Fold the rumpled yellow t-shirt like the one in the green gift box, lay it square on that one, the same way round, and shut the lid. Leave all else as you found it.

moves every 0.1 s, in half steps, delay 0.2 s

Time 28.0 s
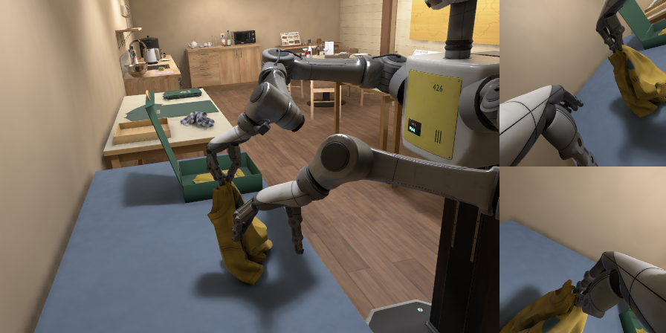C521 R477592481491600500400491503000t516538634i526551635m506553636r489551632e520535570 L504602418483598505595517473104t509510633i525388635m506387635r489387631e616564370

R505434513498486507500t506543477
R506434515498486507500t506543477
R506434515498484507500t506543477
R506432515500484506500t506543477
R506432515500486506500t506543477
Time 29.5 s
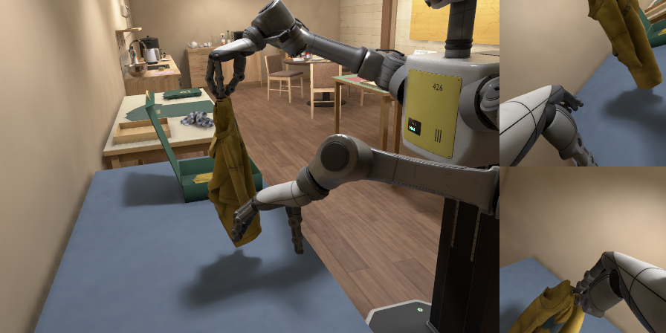C521 R481537491472595487413469462000t517539633i526551635m506553636r489551632e529511595 L504602418483598505595517473104t509510633i525388635m506387635r489387631e616564370

R510446514499488504500t506542477
R507460513499492504500t506542477
R504472509499494502500t506542477
R503486505499496502500t506542477
R503494503t506542477
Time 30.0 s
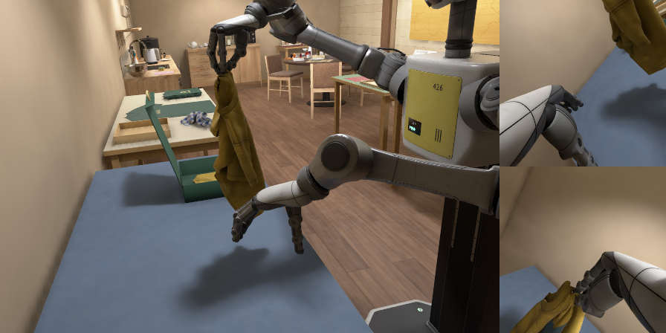C521 R482526493470594483418466455000t517539633i526551635m506553636r489551632e533507600 L504602418483598505595517473104t509510633i525388635m506387635r489387631e616564370

Rt506542477
Rt506542477
Rt506542477
Rt506542477
Rt506542477
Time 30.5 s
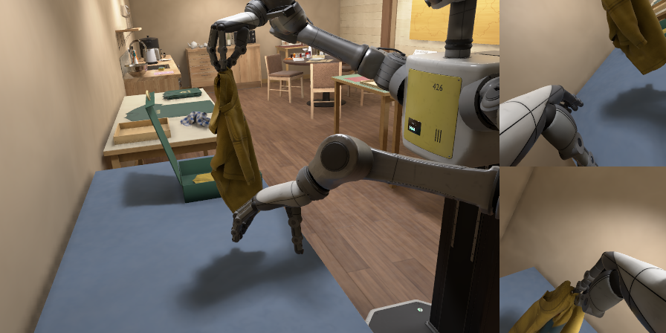C521 R482526493469594483418465455000t517539633i526551635m506553636r489551632e533507600 L504602418483598505595517473104t509510633i525388635m506387635r489387631e616564370

Rt506542477
Rt506542477
Rt506542477
Rt506542477
Rt506542477
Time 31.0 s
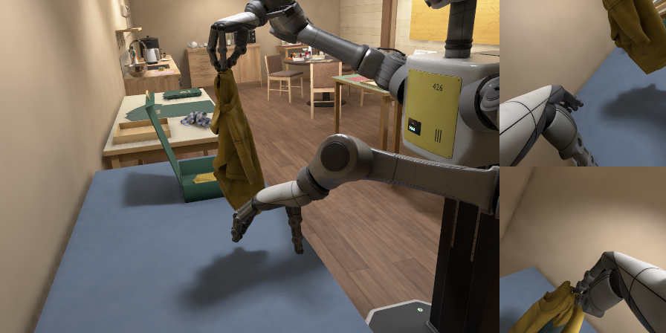C521 R482526493469594483418465455000t517539633i526551635m506553636r489551632e533507600 L504602418483598505595517473104t509510633i525388635m506387635r489387631e616564370

Rt506542477
Rt506542477
Rt506542477
Rt506542477
Rt506542477
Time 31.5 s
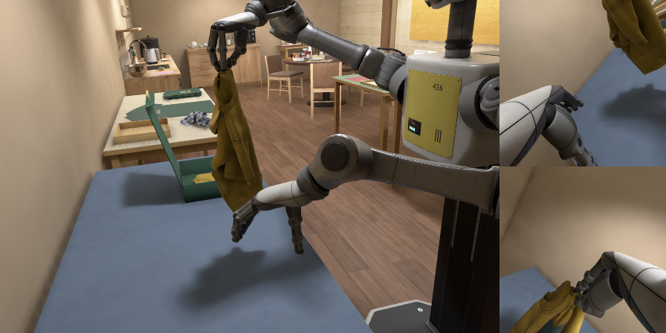C521 R482526493469594483418465455000t517539633i526551635m506553636r489551632e533507600 L504602418483598505595517473104t509510633i525388635m506387635r489387631e616564370

Rt506542477
Rt506542477
Rt506542477
Rt506542477
Rt506542477
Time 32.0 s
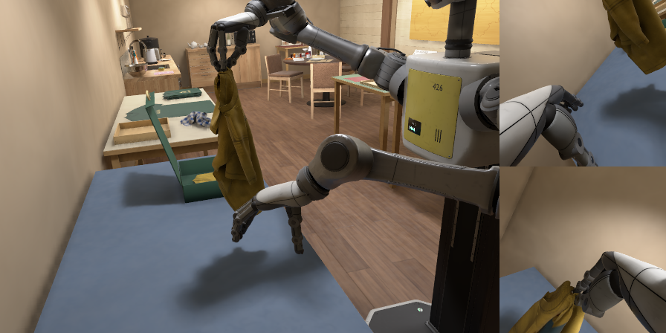C521 R482526493469594483418465455000t517539633i526551635m506553636r489551632e533507600 L504602418483598505595517473104t509510633i525388635m506387635r489387631e616564370

Rt506542477
Rt506542477
Rt506542477
Rt506542477
Rt506542477 L501496504502500500500t500497501i500503501m500503500r500503500
Rt506542477 L500494506508498498500t501494501i500506501m500507500r500507500
Rt506542477 L499488511511496495500t501491500i500509500m500510500r500510500
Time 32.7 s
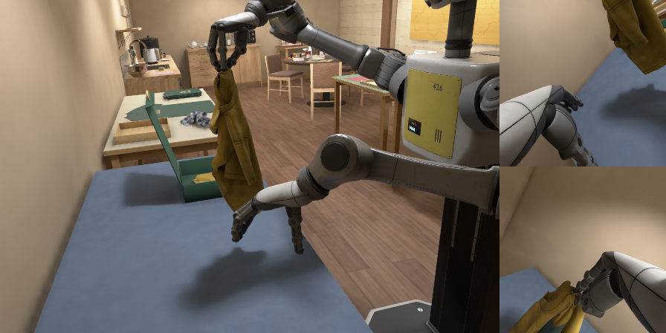C521 R482526493469594483418465455000t517539633i526551635m506553636r489551632e533507600 L504602418483598505595517473104t509510633i525388635m506388635r489387631e616564370

Rt506542477 L498484515516494492500t502489500i500510500m500511500r500511500
Rt506542477 L494480518522492490500t502491499i500509499m500511500r500511500
Rt506542477 L493478520526490489500t502491500i500510500m500511500r500510500
Rt506542477 L493476520528488489500t502490500i500510500m500511500r500510500
Rt506542477 L493476522528488489500t501494500i500505500m500505500r500505500
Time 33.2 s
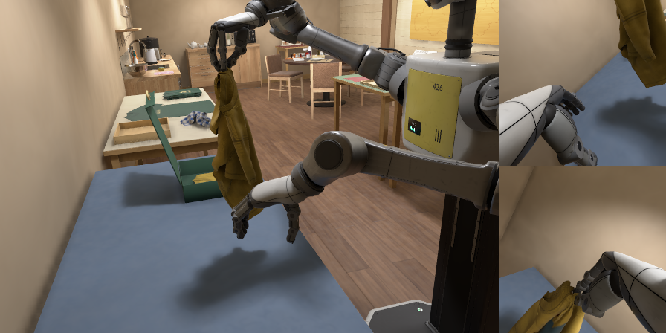C521 R482526493469594483418465455000t517539633i526551635m506553636r489551632e533507600 L503599422490597522597514482075t511495634i525403635m506404635r489404631e614563370

Rt506542477 L493476522528488489500t501496500i500505500m500504500r500504500
Rt506542477 L495476522528488487500t500497500i500502500
Rt506542477 L495476522528488487500t500490500i500506500m500504500
Rt506542477 L493478522530490488500t500500501i500501500m500501500
Rt506542477 L493478522530490488500t500501500
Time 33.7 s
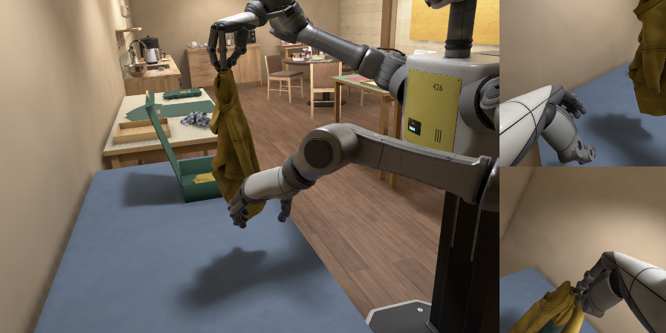C521 R482526493469594483418465455000t517539633i526551635m506553636r489551632e533507600 L501592429498587549600504497055t513484634i525413636m506412635r489410631e610563372

Rt506542477 L495478520528488489500
Rt506542477 L495478522528488489500i500499500m500499500
Rt506542477 L496480524528488489500
Rt506542477 L496478524528488489500
Rt506542477 L495478522528488487500
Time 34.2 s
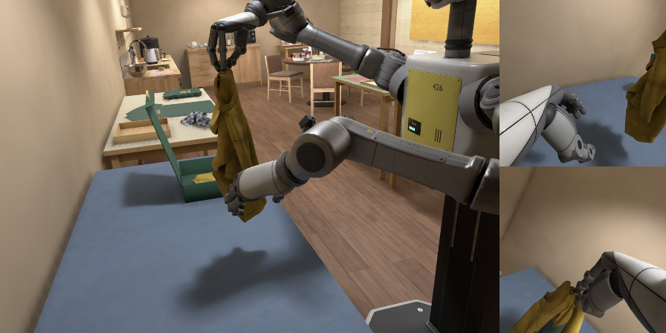C521 R482526493469594483418465455000t517539633i526552635m506553636r489551632e533507600 L499586436500571571599493507059t512487634i525412636m506412635r489410631e608565373

Rt506542477 L495480522530490486500
Rt506542477 L496480524530490488500
Rt506542477 L496480524528488489500
Rt506542477 L496480524528488489500
Rt506542477 L496478526528488489500
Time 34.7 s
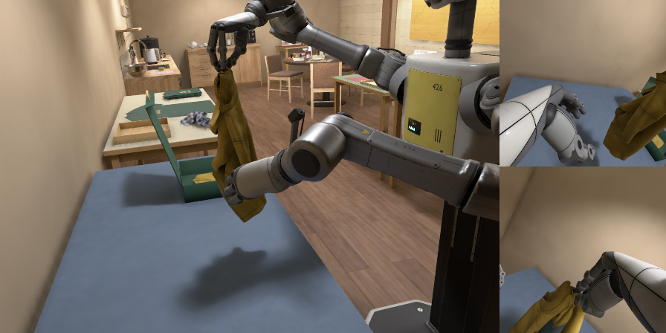C521 R482526493469594483418465455000t517539633i526552635m506553636r489551632e533507600 L497580442499549587597478514059t512487634i525412636m506411635r489410631e606568374

Rt506542477 L496478526530488488500
Rt506542477 L496480526530488488500
Rt506542477 L496482526528488489500
Rt506542477 L498480525528490487500
Rt506542477 L498480525528490487500
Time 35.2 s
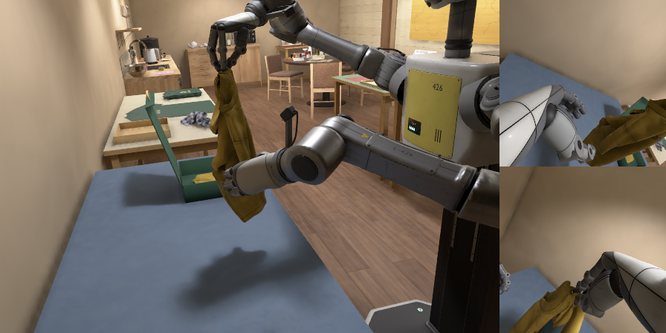C521 R482526493469594483418465455000t517539633i526552635m506553636r489551632e533507600 L495574449493524597591463516059t512487634i525412636m506411635r489410631e606571375

Rt506542477 L496482524528490489500
Rt506542477 L498484523525490492500
Rt506542477 L499484519521492493500e497506503
Rt506542477 L500488515515494494500
Rt506542477 L502492510509496496500
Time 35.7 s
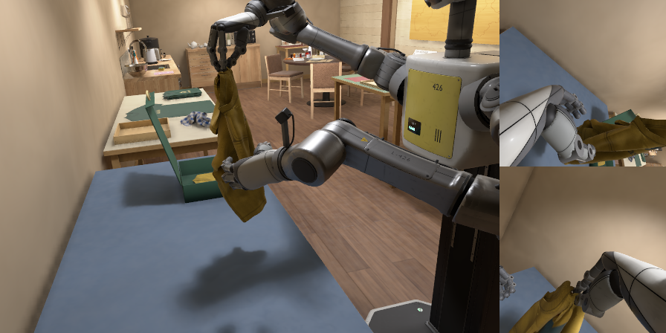C521 R482526493469594483418465455000t517539633i526552635m506553636r489551632e533507600 L494569454486502599586451513059t512487634i525412636m506411635r489410631e605574375

Rt506542477
Rt506542477
Rt506542477
Rt506542477
Rt506542477
Rt506542477 L501498504
Rt506542477 L501498506
Rt506542477
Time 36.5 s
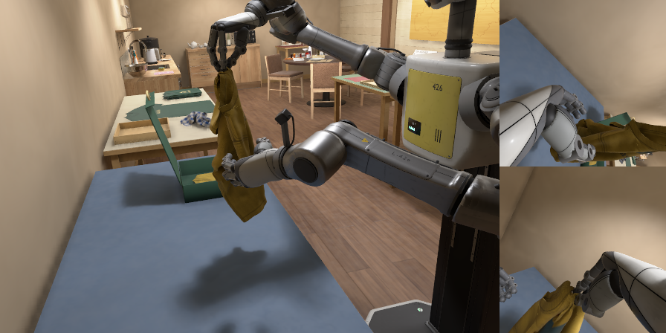C521 R482526493469594483418465455000t517539633i526552635m506553636r489551632e533507600 L493568455485500599585449513059t512487634i525412636m506411635r489410631e605574375

Rt506542477
Rt506542477
Rt506542477
Rt506542477
Rt506542477 L500498508
Rt506542477 L496500516498502500500
Rt506542477 L490500525499506502500
Rt506542477 L488500534500508502500
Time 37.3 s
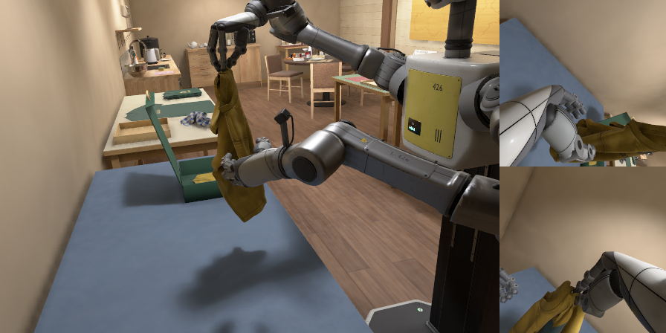C521 R482526493469594483418465455000t517539633i526552635m506553636r489551632e533507600 L493568456485500599585450513059t512487634i525412636m506411635r489410631e604574376

Rt506542477 L486500543500508502500
Rt506542477 L485500547499508502500
Rt506542477 L487500549499510502500
Rt506542477 L489500548499510502500
Rt506542477 L492498549
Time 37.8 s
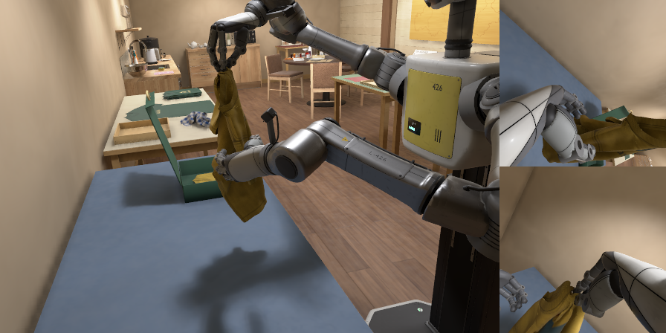C521 R482526493469594483418465455000t517539633i526552635m506553636r489551632e533507600 L489569467494500600587451506059t512487634i525412636m506411635r489410631e595577382

Rt506542477 L494498549
Rt506542477 L497500546
Rt506542477 L500498541
Rt506542477 L501498531
Rt506542477 L503498520
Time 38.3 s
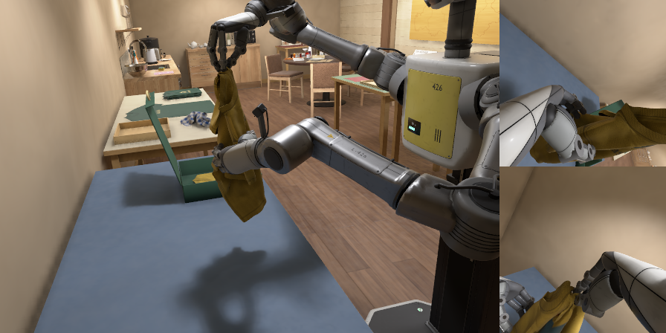C521 R482526493469594483418465455000t517539633i526552635m506553636r489551632e533507600 L487569479496500600588452504059t512487634i525412636m506411635r489410631e588578387

Rt506542477 L503498512
Rt506542477 L503498505
Rt506542477
Rt506542477
Rt506542477
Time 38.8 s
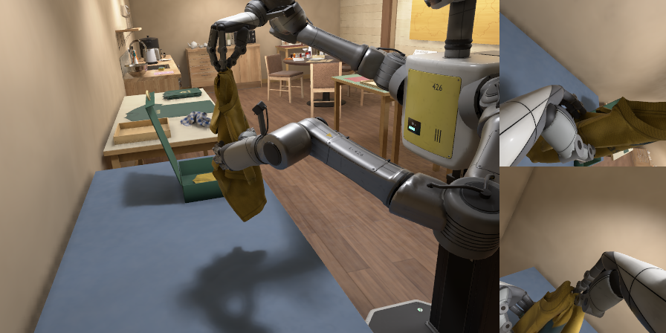C521 R482526493469594483418465455000t517539633i526552635m506553636r489551632e533507600 L487569482496500600588452504059t512487634i525412636m506411635r489410631e587579388

Rt506542477
Rt506542477
Rt506542477
Rt506542477
Rt506542477
Rt506542477
Rt506542477 Lt500499500i500501500m500501500r500501500
Rt506542477 Lt501496500i500504500m500504500r500504500
Rt506542477 Lt501495500i500505500m500505500r500505500
Rt506542477 Lt501495500i500505500m500505500r500505500
Rt506542477 Lt501496500i500505500m500505500r500505500
Rt506542477 Lt501496500i500505500m500505500r500505500
Rt506542477 Li500505500m500505500r500505500
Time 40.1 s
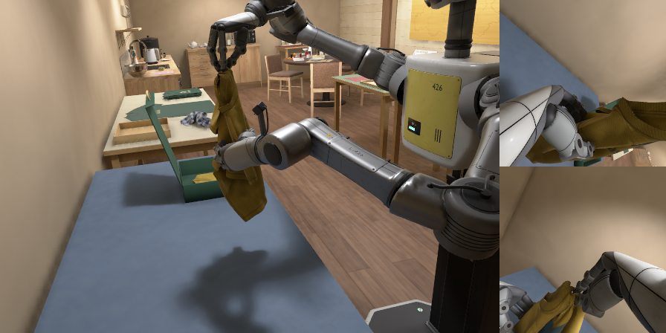C521 R482526493469594483418465455000t517539633i526552635m506553636r489551632e533507600 L487569482496500600588452504048t513481634i525418636m506417635r489416631e587579388

Rt506542477 Lt501497500i500505500m500505500r500505500
Rt506542477 Lt500497500i500505500m500505500r500505500
Rt506542477 Lt501497500i500505500m500505500r500505500
Rt506542477 Lt501497500i500505500m500505500r500505500
Rt506542477 Lt501497500i500506500m500505500r500505500
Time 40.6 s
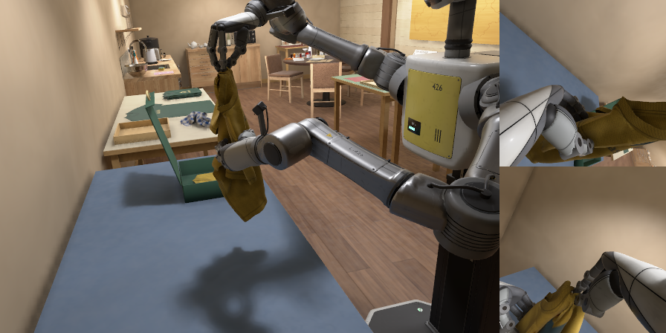C521 R482526493469594483418465455000t517539633i526552635m506553636r489551632e533507600 L487569482496500600588452504034t514476634i525426636m506426635r489425631e587579388

Rt506542477 Lt501496501i500506500m500505500r500505500
Rt506542477 Li500506500m500505500r500505500
Rt506542477 Lt501496500i500506500m500505500r500505500
Rt506542477 Lt501494500i500506500m500505500r500505500
Rt506542477 Lt501494500i500506500m500505500r500505500
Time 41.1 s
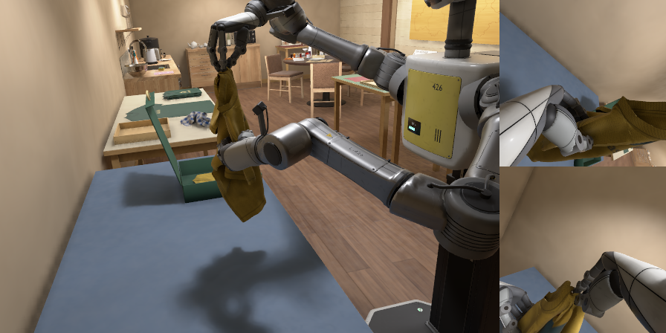C521 R482526493469594483418465455000t517539633i526552635m506553636r489551632e533507600 L487569482496500600588452504021t515471634i525435636m506434635r489433631e587579388

Rt506542477 Lt501495500i500506500m500505500r500505500
Rt506542477 Lt501495500i500506500m500505500r500505500
Rt506542477 Lt501495500i500506500m500505500r500505500
Rt506542477 Lt501495500i500507499m500505500r500505500
Rt506542477 Lt501495500i500506499m500505500r500505500
